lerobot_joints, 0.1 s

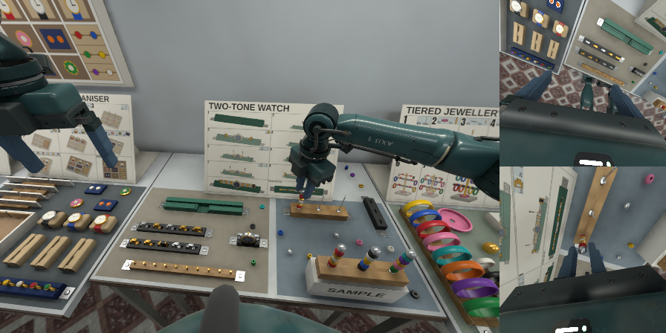R joints 82 46 -84 102 -95 92 126, 462 -199 100, 0 -1 -100, -94 -35 0, 23. L joints 114 57 -88 108 -71 106 -126, 403 259 289, 1 0 -100, 0 -100 0, 110. Torso joints 316. Base. Camera 114 -10 494, 76 -9 -64, -11 -99 0
{"right_j1.pos": 82.4, "right_j2.pos": 45.6, "right_j3.pos": -84.3, "right_j4.pos": 102.5, "right_j5.pos": -95.5, "right_j6.pos": 91.6, "right_j7.pos": 126.3, "right_grip.pos": 21, "left_j1.pos": 113.8, "left_j2.pos": 57.3, "left_j3.pos": -88.1, "left_j4.pos": 108.3, "left_j5.pos": -70.8, "left_j6.pos": 106.3, "left_j7.pos": -126.0, "left_grip.pos": 100, "t1.pos": 316.0, "forward.pos": 0.0, "left.pos": 0.0, "turn_left.pos": 0.0}

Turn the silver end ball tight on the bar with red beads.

{"right_j1.pos": 82.5, "right_j2.pos": 45.7, "right_j3.pos": -84.4, "right_j4.pos": 102.6, "right_j5.pos": -95.4, "right_j6.pos": 91.3, "right_j7.pos": 103.3, "right_grip.pos": 21, "left_j1.pos": 113.8, "left_j2.pos": 57.3, "left_j3.pos": -88.1, "left_j4.pos": 108.3, "left_j5.pos": -70.8, "left_j6.pos": 106.3, "left_j7.pos": -126.0, "left_grip.pos": 100, "t1.pos": 316.0, "forward.pos": -0.2, "left.pos": 0.1, "turn_left.pos": 0.0}
